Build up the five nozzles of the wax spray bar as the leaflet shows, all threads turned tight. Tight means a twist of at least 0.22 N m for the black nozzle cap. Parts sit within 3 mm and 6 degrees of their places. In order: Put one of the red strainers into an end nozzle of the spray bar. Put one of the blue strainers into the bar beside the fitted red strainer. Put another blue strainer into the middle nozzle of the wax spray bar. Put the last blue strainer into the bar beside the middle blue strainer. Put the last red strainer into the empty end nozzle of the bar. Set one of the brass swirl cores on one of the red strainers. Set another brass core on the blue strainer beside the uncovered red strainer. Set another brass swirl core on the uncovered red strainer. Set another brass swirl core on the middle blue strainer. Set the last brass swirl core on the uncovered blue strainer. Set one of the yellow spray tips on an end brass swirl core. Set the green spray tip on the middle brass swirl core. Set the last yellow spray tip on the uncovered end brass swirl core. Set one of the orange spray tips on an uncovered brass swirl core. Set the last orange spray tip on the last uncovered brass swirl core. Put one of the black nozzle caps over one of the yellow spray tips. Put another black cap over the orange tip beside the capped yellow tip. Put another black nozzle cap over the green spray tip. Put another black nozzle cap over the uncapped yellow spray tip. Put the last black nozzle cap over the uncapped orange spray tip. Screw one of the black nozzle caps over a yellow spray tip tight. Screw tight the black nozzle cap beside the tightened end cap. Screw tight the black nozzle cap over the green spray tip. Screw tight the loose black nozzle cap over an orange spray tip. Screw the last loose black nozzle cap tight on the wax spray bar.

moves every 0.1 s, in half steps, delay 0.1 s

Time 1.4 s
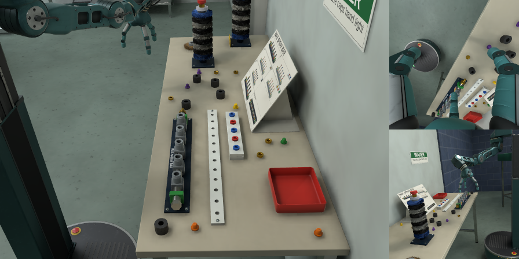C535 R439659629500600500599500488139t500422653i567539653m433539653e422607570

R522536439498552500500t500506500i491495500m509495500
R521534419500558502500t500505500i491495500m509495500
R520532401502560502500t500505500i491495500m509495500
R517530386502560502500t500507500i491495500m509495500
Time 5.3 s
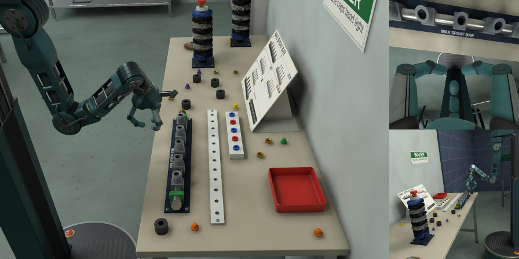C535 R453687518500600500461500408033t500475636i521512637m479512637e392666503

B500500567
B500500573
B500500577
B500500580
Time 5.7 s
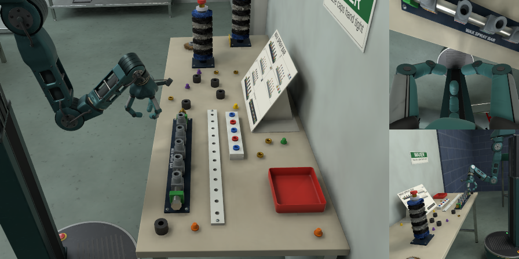C535 R448687535500600500479500402033t500475636i521512637m479512637e391666509

B500500582
B500500586
B501500588
B501500589
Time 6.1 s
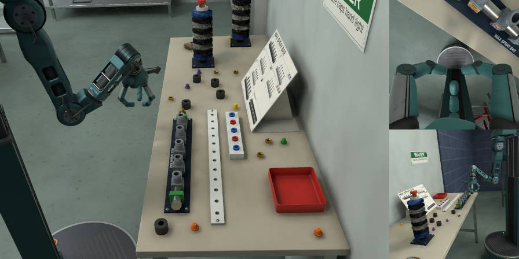C535 R438687555500600500502500400033t500475636i521512637m479512637e388666516

B500500590
B500500590
R498498500 B500500589
B500500588
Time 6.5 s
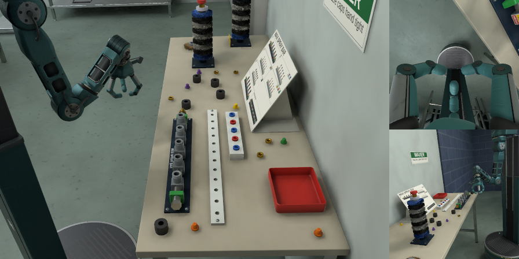C535 R422687573500600500527500404033t500475636i521512637m479512637e384666523

B500500587
B500500585
B500500582
B500500579
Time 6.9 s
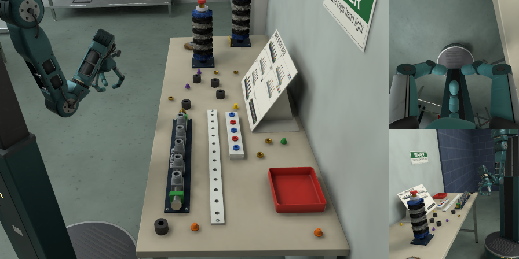C535 R402686587500600500550500413033t500475636i521512637m479512637e378666529

B500500574
B500500570
R502500500 B500500564
B500500559
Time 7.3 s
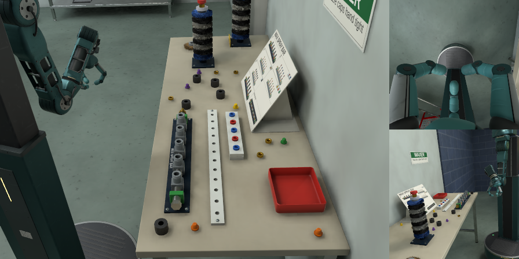C535 R383686594500600500567500426033t500475636i521512637m479512637e371666532

B500500553
B500500548
B500500541
B500500535
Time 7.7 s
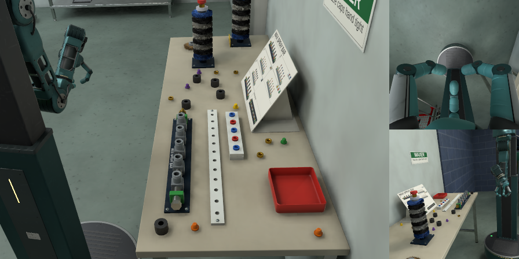C535 R369686596500600500578500438033t500475636i521512637m479512637e367666533

B500500527
R502500500 B500500520
B500500513
hold
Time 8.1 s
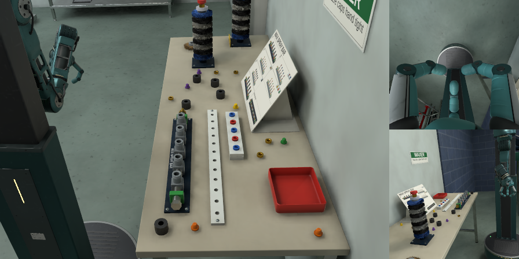C535 R361686597500600500583500444033t500475636i521512637m479512637e364666534

B505500496
B513500485
B523499472
R503502506 B532499460
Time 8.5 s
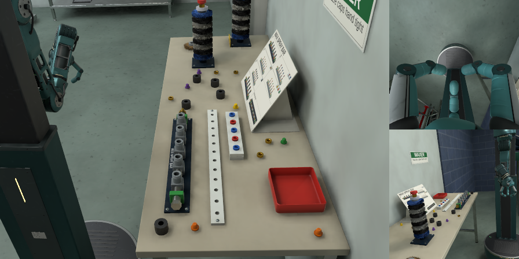C535 R361686598500600501583500444033t500475636i521512637m479512637e364666536

B541498450
B550497441
R503502504 B556496432
B562496427
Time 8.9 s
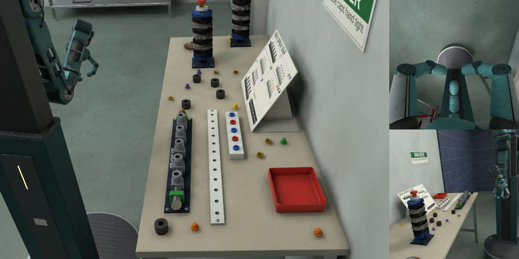C535 R377686613500600500575500433033t500475636i521512637m479512637e371666551

B565495423
B568495420
B569494417
B569495420
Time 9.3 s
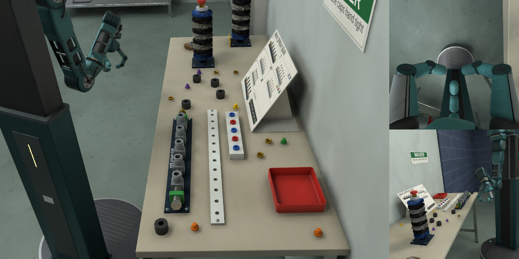C535 R406686633500600500558500419033t500475636i521512637m479512637e386666573

B567495421
B563495426
B557496430
B551496440
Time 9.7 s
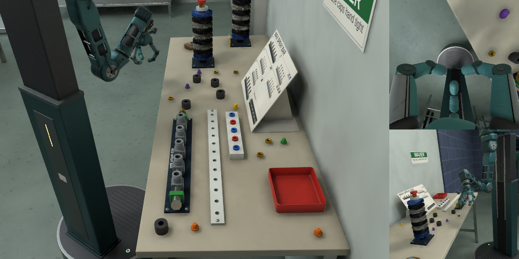C535 R440687646500600500538500407033t500475636i521512637m479512637e407666592

B544497449
R497498496 B535498460
B526498472
B516499482
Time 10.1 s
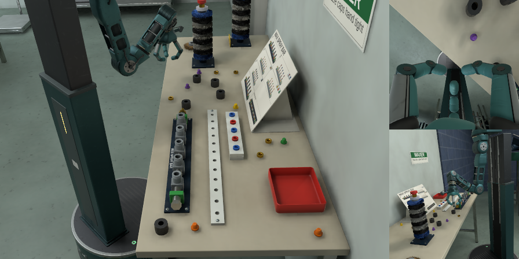C535 R465687650500600500523500403033t500475636i521512637m479512637e424666602

hold
R494498499
hold
hold
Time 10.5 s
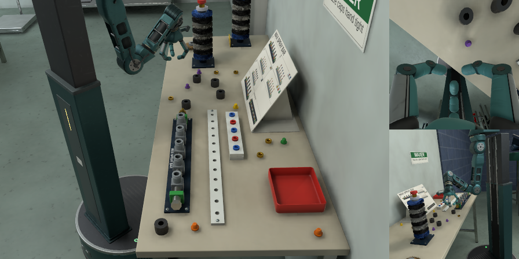C535 R469687651500600500520500402033t500475636i521512637m479512637e427666604

hold
hold
hold
hold
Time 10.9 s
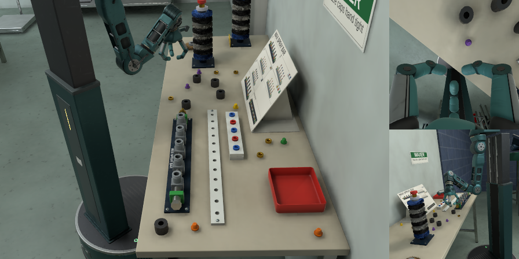C535 R469687651500600500520500402033t500475636i521512637m479512637e427666604

hold
hold
R502498500
R505490495500502500500
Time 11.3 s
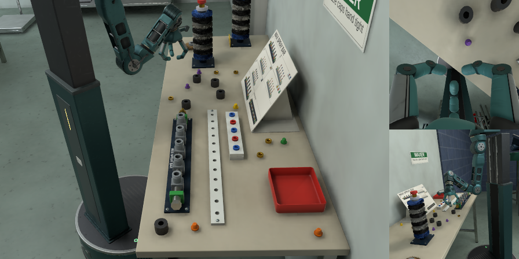C535 R469686651500600500520500402033t500475636i521512637m479512637e427666604

R509482484500506500500
R527484459500514500500
R545494431500522500500
R561504408500532500500
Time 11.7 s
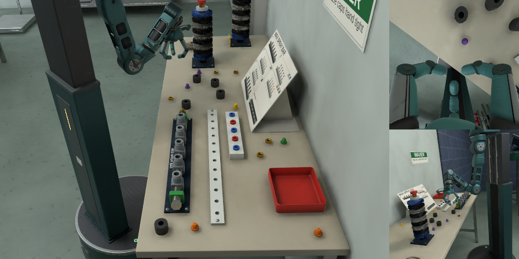C535 R472684647500600500515500401033t500475636i521512637m479512637e428666604

R570510397498536500500
R573516392498538500500
R573518392498536500500
R575518390498534498500
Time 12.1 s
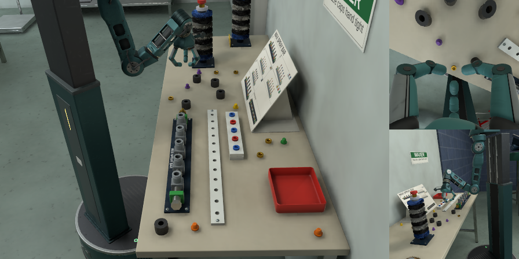C535 R485685627500600501491501400033t500475636i521512637m479512637e431666600

R575516390498532498500
R575518390498530498500
R575518390500528498500
R575518390500524498500
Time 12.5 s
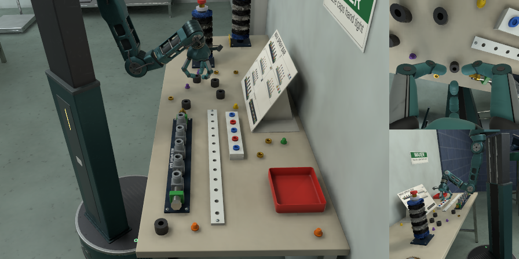C535 R500689605500600501469500405033t500475636i521512637m479512637e438665595

R575518390498520500500
R575518392498518500500
R575520392498516498500
R570524399498512498500
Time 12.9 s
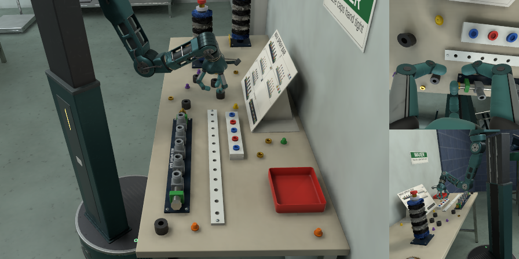C535 R515693582499600501455501411033t500475636i521512637m479512637e449660586

R563528408498508498500
R549536429498506498500
R534540452
R518536475
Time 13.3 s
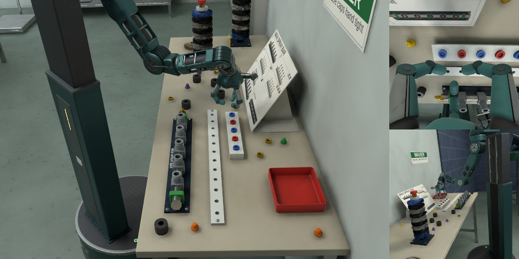C535 R527699563500600501448500414033t500475636i521512637m479512637e460652576

R507526493
R500514500
R498506502
hold
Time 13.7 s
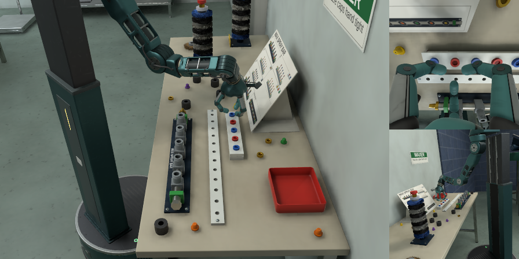C535 R529704560500600500448500415033t500475636i521512637m479512637e461651575

hold
hold
R500504500
R498510500
R498512498
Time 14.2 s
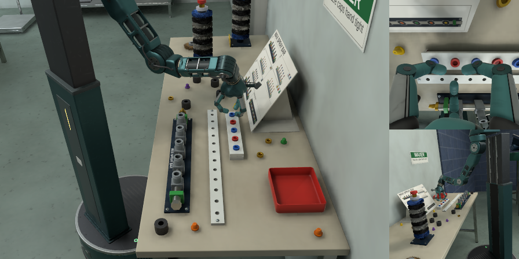C535 R529705560500600500448500414033t500475636i521512637m479512637e461651575

R498512498
R500510498
R500512500
R500512500
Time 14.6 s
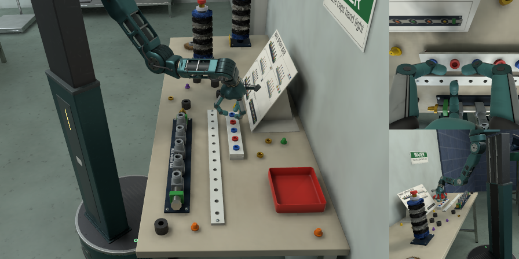C535 R529707560500600500448500414033t500475636i521512637m479512637e461651575

R500512500
R500512500
R500512500
R500510500
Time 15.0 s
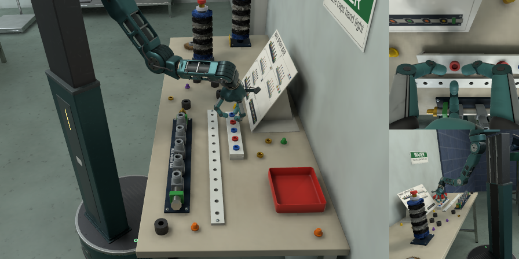C535 R529710560500600500448500415033t500475636i521512637m479512637e461651575

R500512500
R500512500
R500512500
R500510500
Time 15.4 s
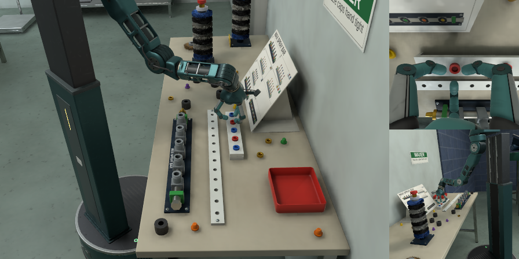C535 R529712559500600500448500415033t500475636i521512637m479512637e461651575

R500512500
R500512500
R500512500
R498512502
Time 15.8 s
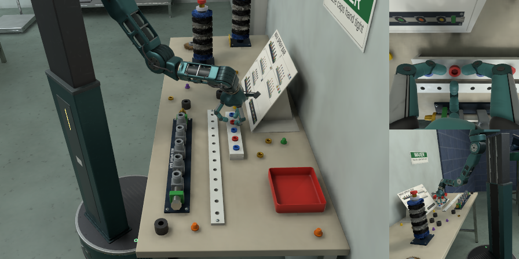C535 R529715559500600500448500415033t500475636i521512637m479512637e461651574

R500512500
R500512500
hold
R500500500
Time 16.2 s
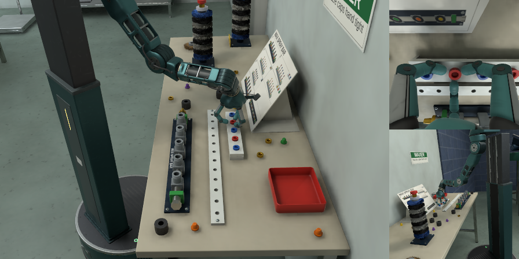C535 R529717559500600500448500414033t500475636i521512636m479512636e462651574

Ri501501500m499501500
hold
hold
hold
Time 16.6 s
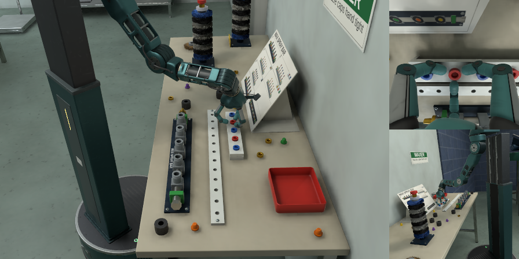C535 R529717559500600500448500414034t500475636i522513636m478513636e462651574

hold
Rt500501500i499499500m501499500
Rt500505500i496498500m504498500
R498500500
Ri496498500m504498500
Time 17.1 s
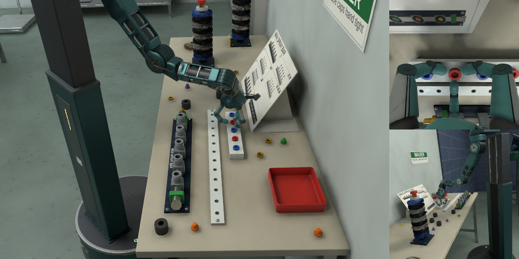C535 R529717559500600500448500414031t500477636i521512636m479512636e462651574

Rt500503500i496498500m504498500
Ri496498500m504498500
Rt500498500i501500500m504498500
Rm504498500
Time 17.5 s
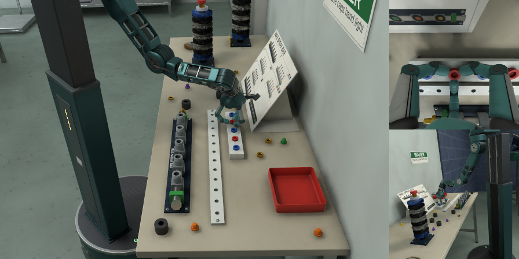C535 R529717559500600500448500415022t500481636i517510637m483510636e461651574

Rt500501499i497498499m502499499
Rt500505498i493496497m504498497
hold
Rt500504498i493496496m504498497
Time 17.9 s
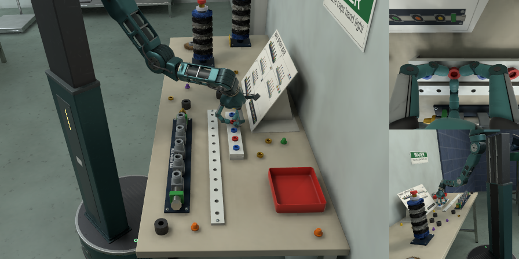C535 R529717559500600500448500415020t500480636i517510636m486508636e461651574

Rt500504498
R500488502
R500474502
R496452501500504500500
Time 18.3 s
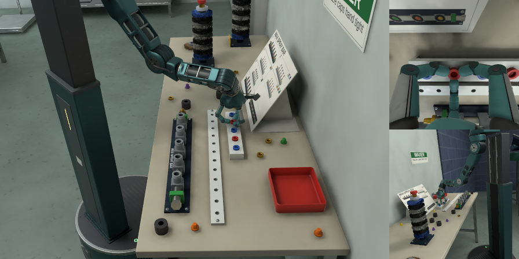C535 R529716559500600500448500415019t500481636i516510636m486508635e461651574

R486436498500508500500
R457428497500518500500
R422432495500526500500t500505497i493496496m504498497
R395440493500534500500t500506497i492496495m505497497
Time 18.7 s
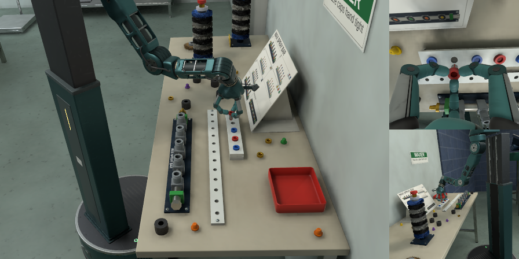C535 R526704559501600500443500418019t500481636i516509636m486508635e457654576

R381448494500538502500t500506496i491495494m506497496
R377458495502542502500
R377464493500542502500m506497497
R385472493500538502500
